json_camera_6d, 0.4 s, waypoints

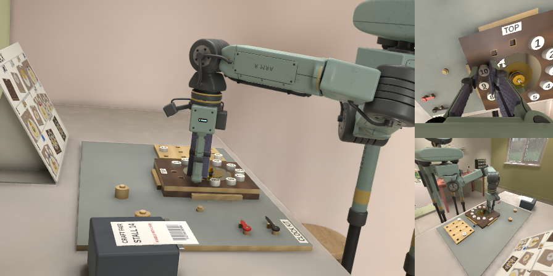R -21 71 1069, -12 96 24, 5 -24 97, 21. Base. Camera 383, 11 -97 -24
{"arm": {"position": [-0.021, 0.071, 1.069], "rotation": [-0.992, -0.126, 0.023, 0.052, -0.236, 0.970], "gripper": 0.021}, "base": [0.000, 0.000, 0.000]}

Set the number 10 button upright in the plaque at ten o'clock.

{"arm": {"position": [-0.023, 0.087, 1.073], "rotation": [-0.992, -0.126, 0.023, 0.053, -0.237, 0.970], "gripper": 0.000}, "base": [0.000, 0.000, 0.000]}
